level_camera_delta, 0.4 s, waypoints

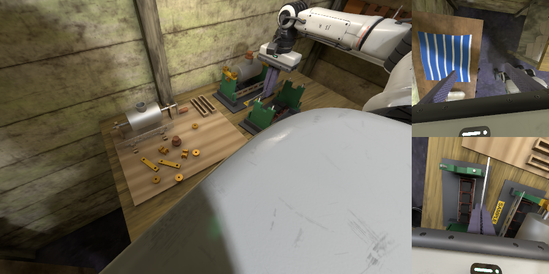R 242 406 570, -1 100 0, -65 0 76, 2. L -561 233 -88, 0 100 0, 69 0 72, 128. Base. Head -46 50. Camera 528, 0 77 64, 100 0 0

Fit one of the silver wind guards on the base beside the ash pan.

R516522506500500499498 L500500500 B500500500
